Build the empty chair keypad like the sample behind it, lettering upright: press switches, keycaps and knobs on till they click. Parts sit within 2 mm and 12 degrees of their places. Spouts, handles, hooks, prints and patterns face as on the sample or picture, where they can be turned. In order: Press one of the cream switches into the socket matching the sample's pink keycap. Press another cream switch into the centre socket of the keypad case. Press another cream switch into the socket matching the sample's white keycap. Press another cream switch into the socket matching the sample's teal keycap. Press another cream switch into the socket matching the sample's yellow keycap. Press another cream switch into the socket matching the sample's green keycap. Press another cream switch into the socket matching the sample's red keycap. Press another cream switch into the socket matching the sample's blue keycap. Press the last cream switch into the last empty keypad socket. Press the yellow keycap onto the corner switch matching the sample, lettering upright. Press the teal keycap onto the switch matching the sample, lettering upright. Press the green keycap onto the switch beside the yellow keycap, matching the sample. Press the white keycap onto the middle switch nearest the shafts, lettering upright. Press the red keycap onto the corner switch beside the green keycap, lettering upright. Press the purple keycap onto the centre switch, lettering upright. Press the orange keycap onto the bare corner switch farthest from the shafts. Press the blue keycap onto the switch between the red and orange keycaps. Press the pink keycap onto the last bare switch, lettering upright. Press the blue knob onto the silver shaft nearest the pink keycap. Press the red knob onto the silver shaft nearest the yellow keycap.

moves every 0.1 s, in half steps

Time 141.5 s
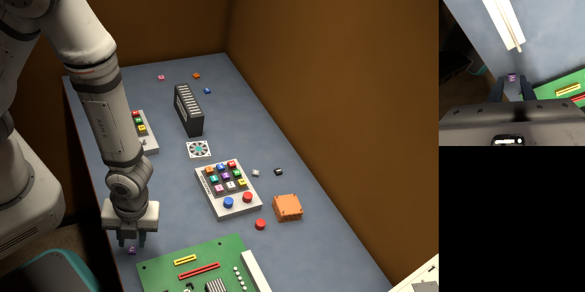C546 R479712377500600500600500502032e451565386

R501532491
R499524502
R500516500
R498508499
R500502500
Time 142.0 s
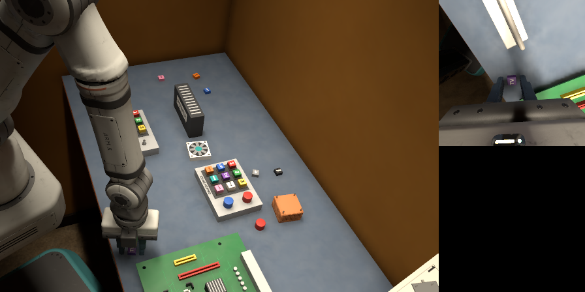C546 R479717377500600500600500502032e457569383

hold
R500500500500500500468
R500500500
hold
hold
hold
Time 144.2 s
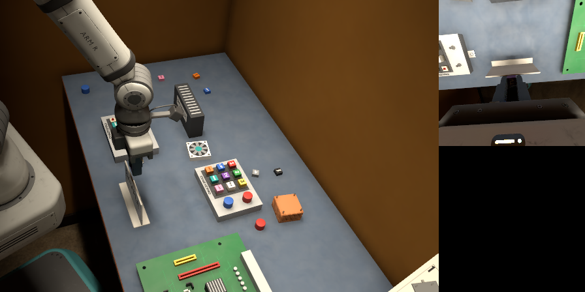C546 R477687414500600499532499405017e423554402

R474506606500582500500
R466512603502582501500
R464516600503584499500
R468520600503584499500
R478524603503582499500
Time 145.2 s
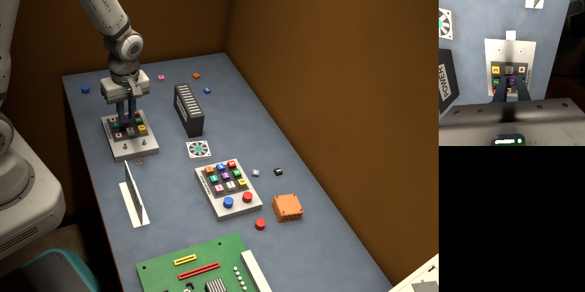C546 R464699466500600500413500451017e431560429

R493534547501530498500
R496530526500516500500
R500524507502506501500
R501514498
hold
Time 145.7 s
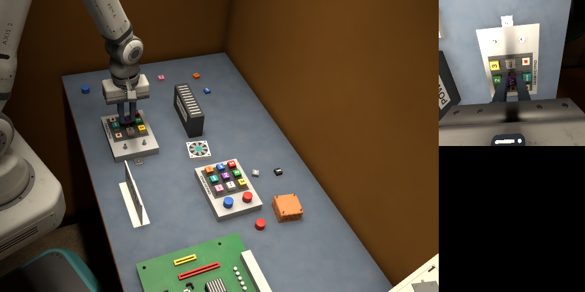C546 R464705470500600500408500461017e435565436

hold
hold
R499506502
R499512502
R499520502
R500520500
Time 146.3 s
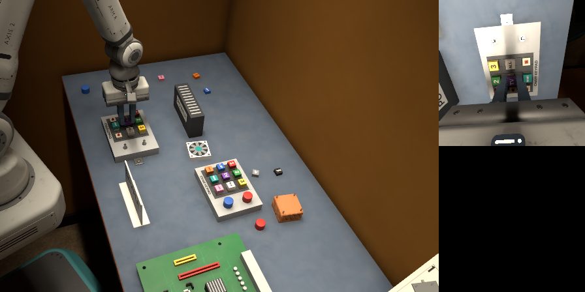C546 R463707471500600500408500461017e436566438

R500512500
R500508500
hold
hold
R500510500
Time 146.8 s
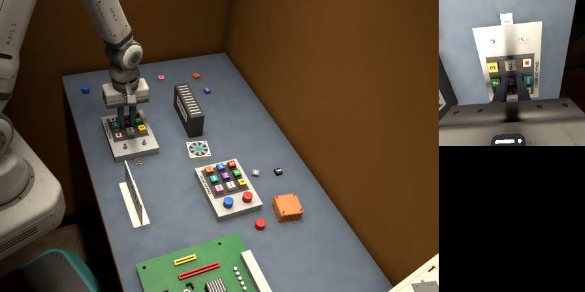C546 R463708470500600500408500461017e437566439

R500516500
R500520500
R500524500
hold
hold
R500512500
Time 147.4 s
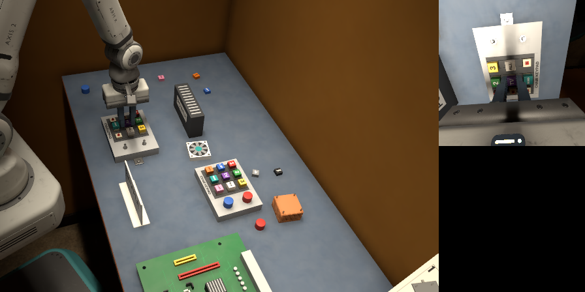C546 R463708470500600500408500461017e437567439

R500500500
R500498500
hold
hold
R500498500500500500510
R500498500500500500506
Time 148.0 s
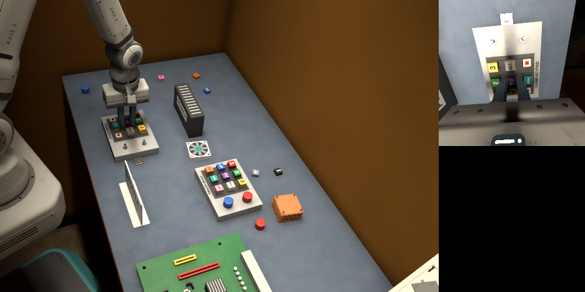C546 R463708470500600500408500461020e437566439

hold
hold
R500492500
R500480500
R505472508500494500500
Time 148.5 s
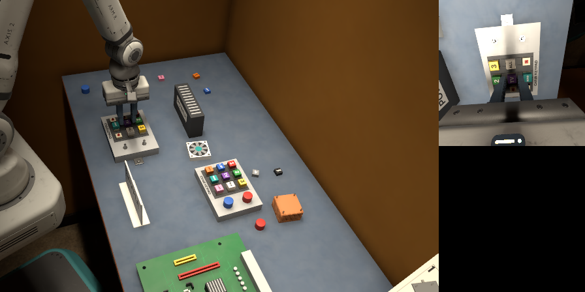C546 R464705471500600500408500461023e436565437

R516470524500486500500
R529470545500476500509
R542472562500466500500
R549474574500456500500
R554476581500446500500
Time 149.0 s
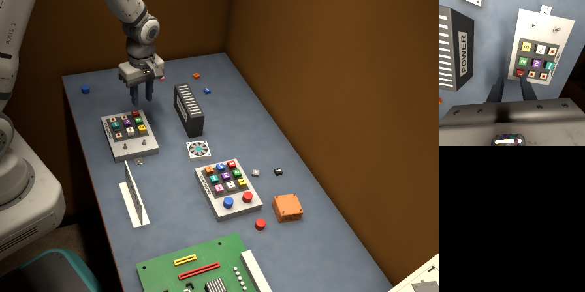C546 R473697486500600500424500435032e436566439

R557478588500440500500
R559482589500440500500
R559484589500440500500
R559488589500440500500
R559492589502440501500
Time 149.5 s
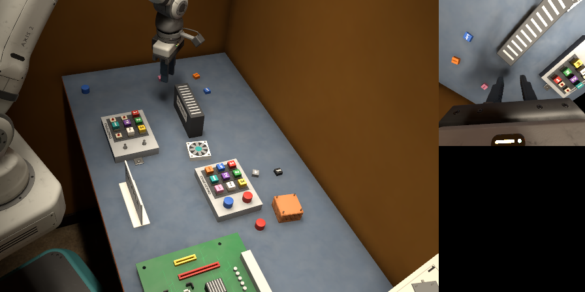C546 R489693510500600499471499404032e444576451

R559496589502438501500
R559500589501438498500
R559506589501440498500
R559514589500440500500
R558526586502442501500
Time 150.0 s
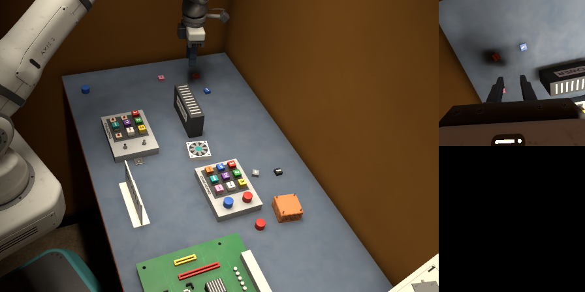C546 R505695533499600499528499404032e453595465

R550538576503446499500
R540550561503454499500
R527552541501464498500
R514550523501474498500
R507536509501484498500
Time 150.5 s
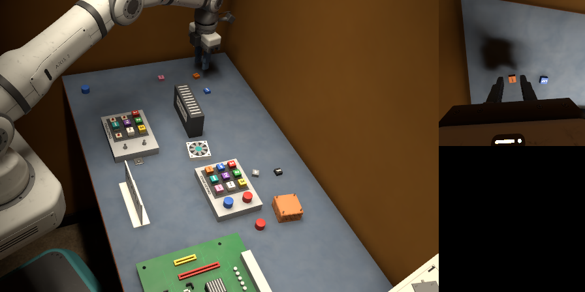C546 R513707546500600500559500419032e460619475

hold
R500504500
hold
hold
R486508489500496500500
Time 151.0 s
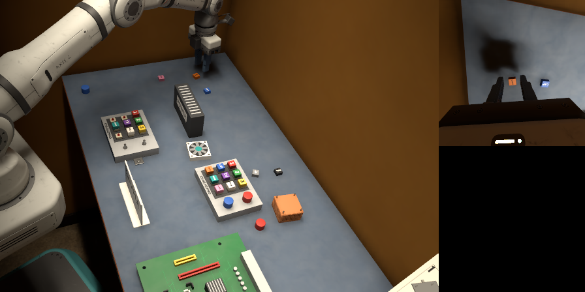C546 R513709546500600500560500420032e460620475

R473518479500494500500
R477526484
R491530495
R500528500
R500518500
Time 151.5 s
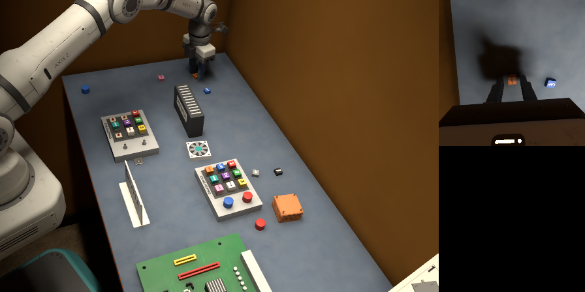C546 R509716543500600500562500422032e459618475

hold
hold
R500500500500500500468
hold
hold
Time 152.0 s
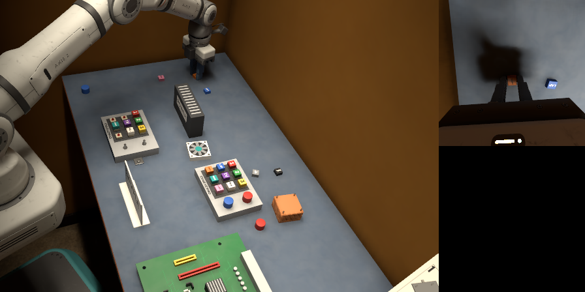C546 R509716543500600500562500422018e459619475

hold
hold
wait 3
R501486498
R499470497500498500500
R488460486500492500500
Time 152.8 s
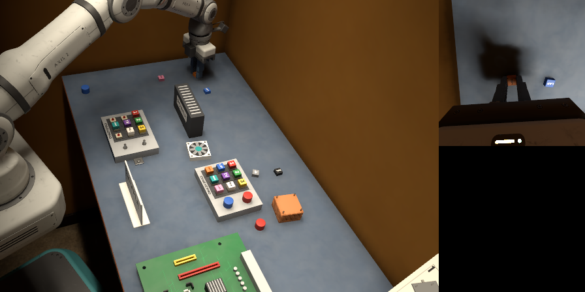C546 R509714543500600500563500422017e459617475

R474460470500484500500
R460464450499476502500
R447468436499468502500
R438472424500460500500
R431476417500454500500
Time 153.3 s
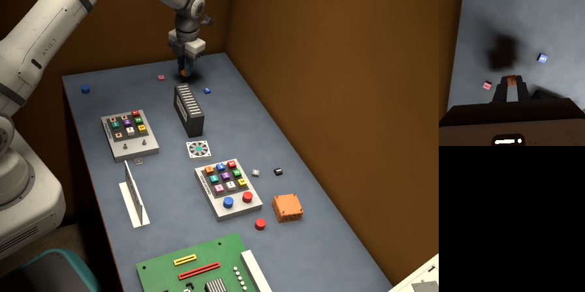C546 R498705529501600500580500440017e452595466

R429480416499450502500
R429484416499450502500
R430488414499450502500
R430490414499450502500
R429492416499450502500
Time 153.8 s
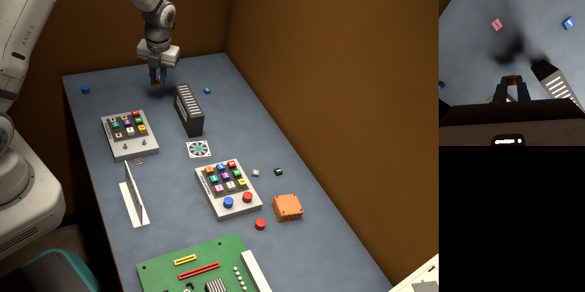C546 R479701506500600501599500483017e441576453

R429492416499452502500
R430494414499452502500
R431496417499454502500
R436500424498460499500
R443504431498466499500
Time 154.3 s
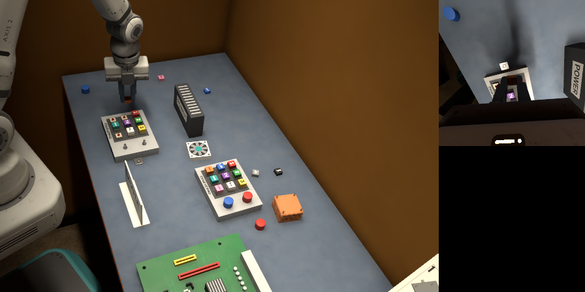C546 R460700484500600500597499525017e431565440

R456510446499474502500
R468516460499482502500
R483522478
R495520492500498500500
R500512500
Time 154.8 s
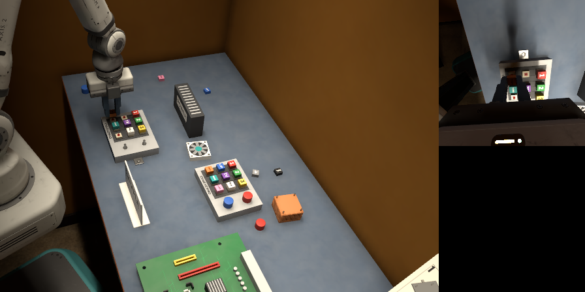C546 R453704475500600500592500539017e429564439

R500504500
hold
R500500500
hold
R500506500
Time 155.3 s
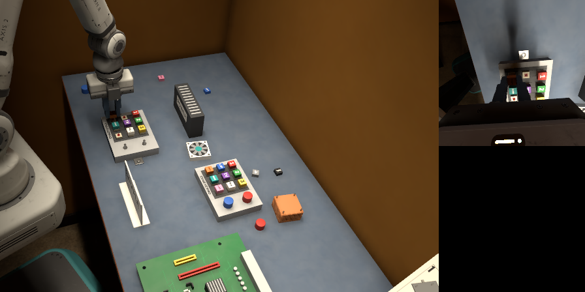C546 R453705475500600500592500539017e430564439

R500514500
R500520500
R500520500
R500512500
hold
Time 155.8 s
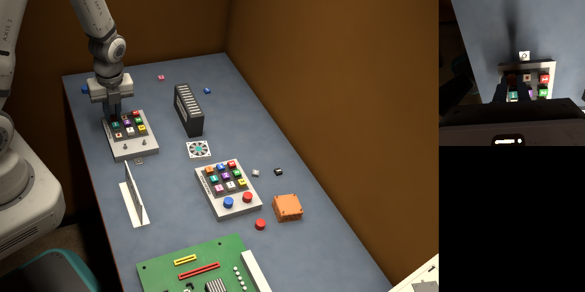C546 R453708475500600500592500539017e431566442

hold
R500512500
R500516500
R500522500
R500526500
hold
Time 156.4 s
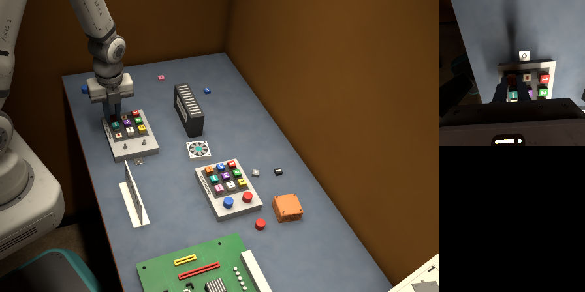C546 R453708475500600500592499539017e432566442

hold
R500512500
R500500500
R500496500
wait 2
R500496500500500500510
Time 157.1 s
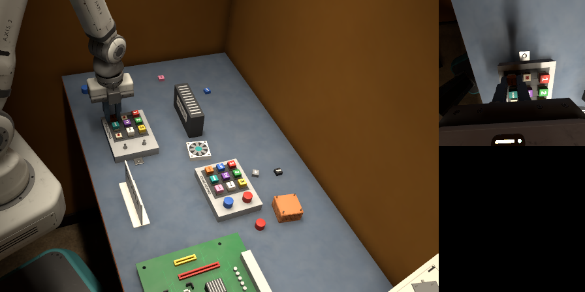C546 R453708475500600500592500539017e431566441

R500496500500500500506
hold
hold
R500494500
R500482500
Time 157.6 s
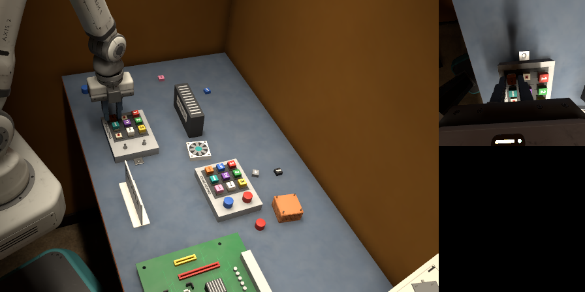C546 R453707475500600500592500539023e431565441

R506472506
R520470517
R539470532500498500509
R553472543
R562474553
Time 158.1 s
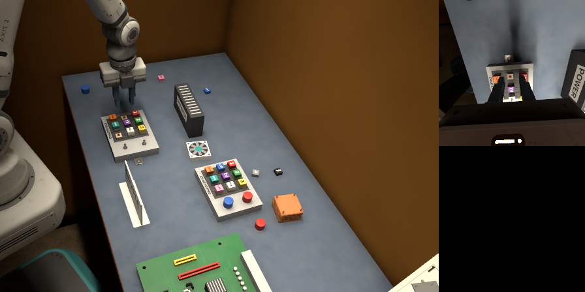C546 R462699482500600500592500540032e431564438

R569476560
R574478563500498500500
R576482564
R576486564
R576488564
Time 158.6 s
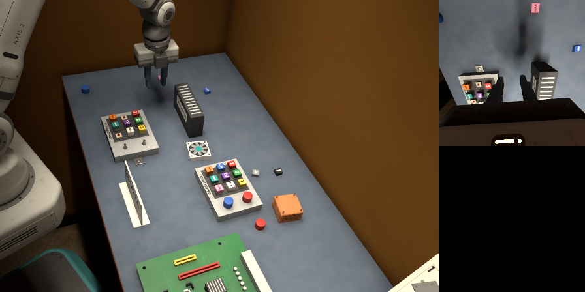C546 R482693499500600500591500541032e439571445

R578492565501498498500
R577496567
R576502564500498500500
R576506564
R576516564
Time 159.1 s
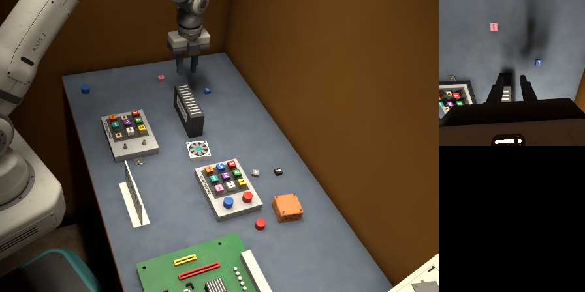C546 R503693517499600499591501542032e451584456

R573528562501498498500
R563540554
R548550540
R531552526
R517548515501498498500
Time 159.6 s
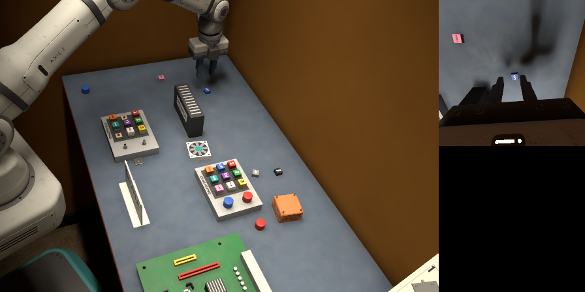C546 R516705528500600499590501543032e461604465

R508534507
R502516501
hold
R498500499
hold
hold
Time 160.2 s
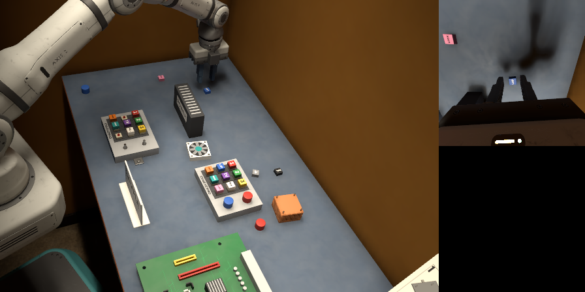C546 R517709529500600500590500544032e462607467

R508508484
R515518471
R512528479
R502532492
R498528499
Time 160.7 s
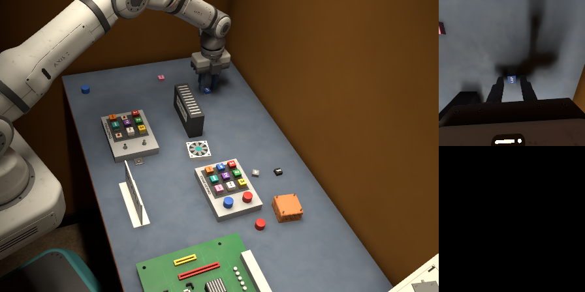C546 R519715525500600500590500544032e464609466

R500516500
hold
hold
R500500500500500500468
hold
hold
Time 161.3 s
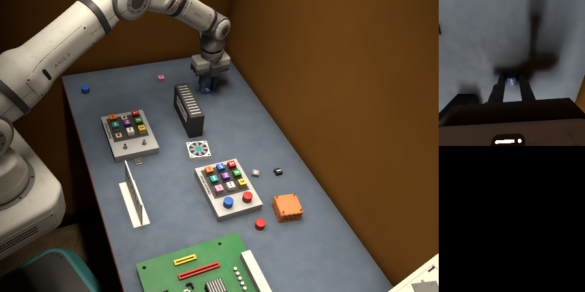C546 R519716525500600500590500544023e465610466

hold
hold
hold
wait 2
R498486499
R498472499500502500500
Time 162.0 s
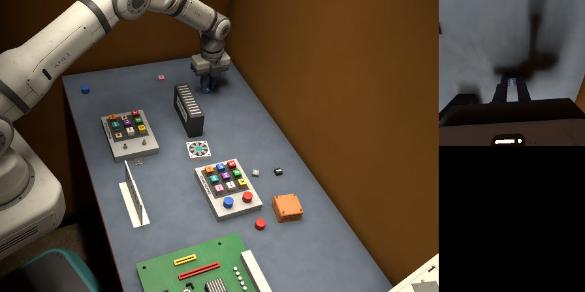C546 R519716525500600500590500544017e465610466

R498460499500514500500
R498456496500528500500
R489450491500542500500
R480442483500554500500
R467444473500568500500
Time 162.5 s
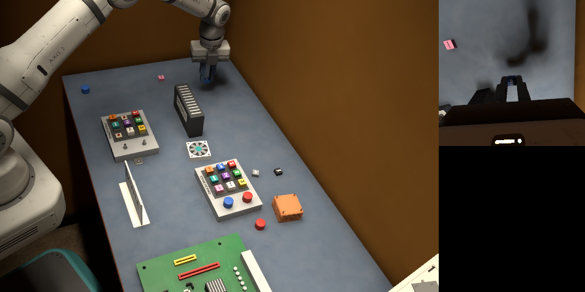C546 R516703523500600500599500515017e461600463

R459450466500580500500
R451460461500584500500
R447468457500586500500
R443478455499586502500
R442484454499586502500
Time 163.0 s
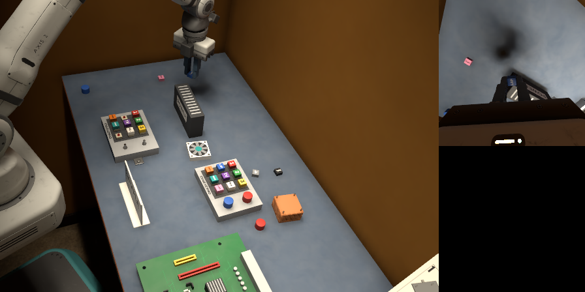C546 R503693512500600500581500441017e452584454

R442492454500586500500
R441496451500586500500
R441498451500586500500
R440502452498586499500
R440506452497586501500
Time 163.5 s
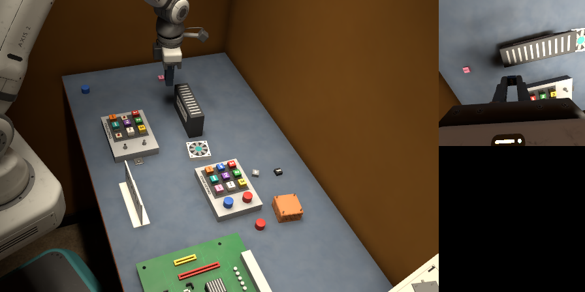C546 R487692499501600500514500401017e442572446

R442508454499586502500
R443510452500586500500
R443512452500586500500
R442516454500584500500
R445518456500580500500
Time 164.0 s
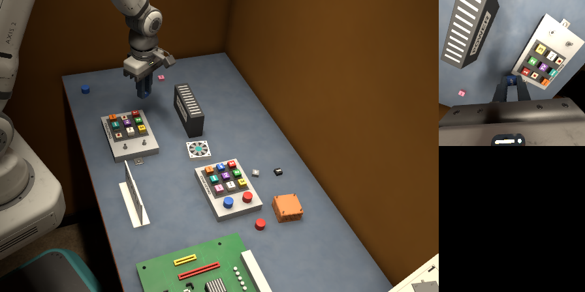C546 R472696487500600500439500421017e435566440

R450520459500570500500
R456520464500558500500
R465522472500544500500
R476524481500530500500
R487524490500516500500
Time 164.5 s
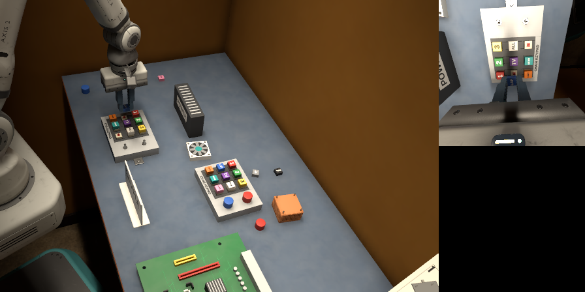C546 R461702478500600500409500459017e432564438

R495522497
R500512500
R500504500
hold
hold
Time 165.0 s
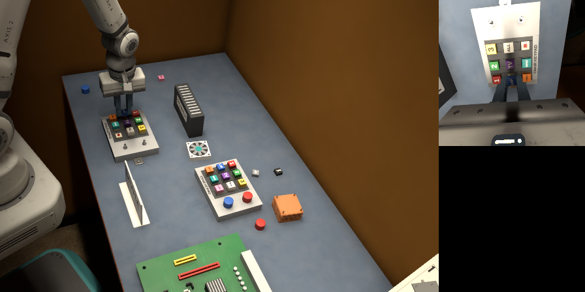C546 R460705477500600500408500461017e433566440

R502506501
R502512501
R500518500
R498520499
R500514500
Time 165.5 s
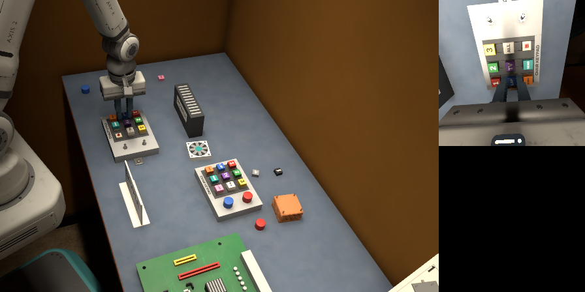C546 R460708478500600500408500461017e435567443

R500508500
hold
hold
R500512500
R500518500
R500522500
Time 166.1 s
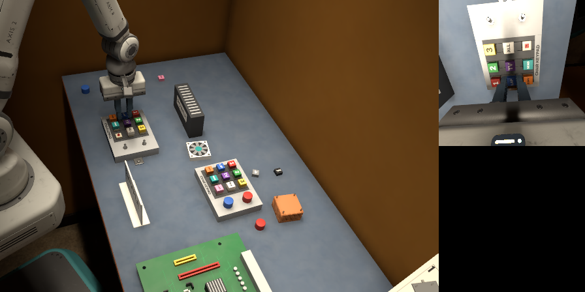C546 R460708478500600501408501461017e435567443

R500526500
hold
hold
R500512500
R500500500
R500498500
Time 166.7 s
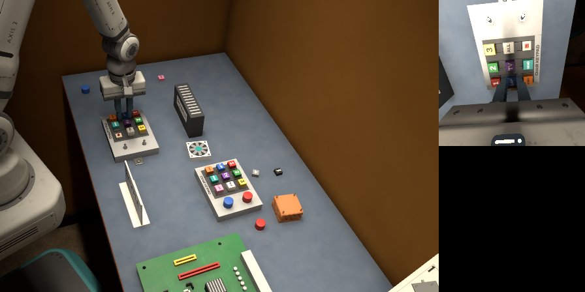C546 R460708478500600500408500461017e435567442

hold
hold
R500498500500500500510
R500498500500500500506
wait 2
R500492500
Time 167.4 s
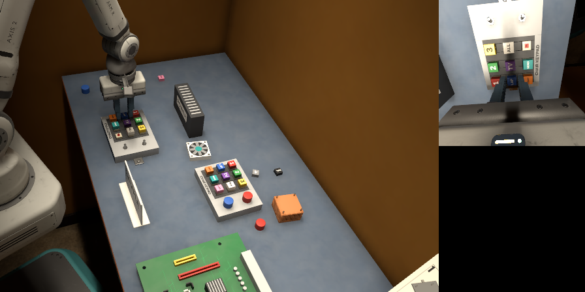C546 R460708478500600500408500461023e435567442

R500480500
R503470507500494500500
R510464522500482500500
R519472546500468500509
R529488569500454500500
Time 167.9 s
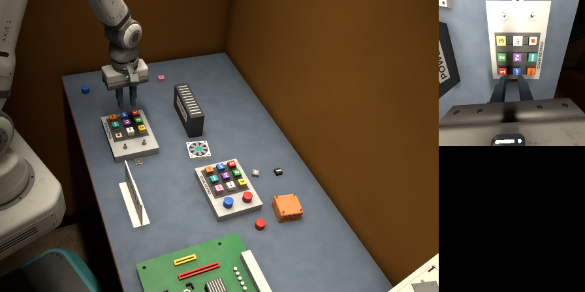C546 R462701483500600501414500449024e432565440

R537504587499442502500
R542514597499430502500
R543518600500422500500
R542520602501420498500
R542522602502420501500
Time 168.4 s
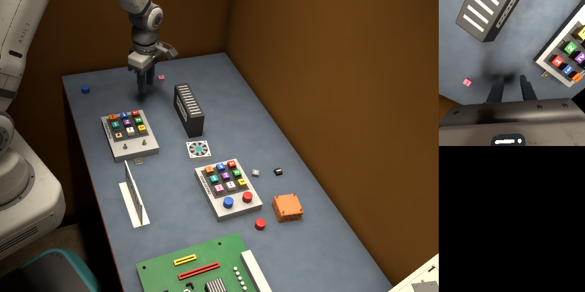C546 R473704508500600500462500407032e439577455

R542522602502422501500
R541518595502428501500
R536514584501438498500
R530512571501452498500
R523508558500466500500
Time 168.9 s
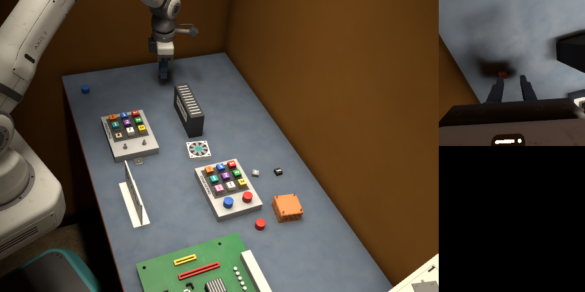C546 R483708532500600499523499403032e445594469

R515504537502478501500
R507500516
hold
hold
hold
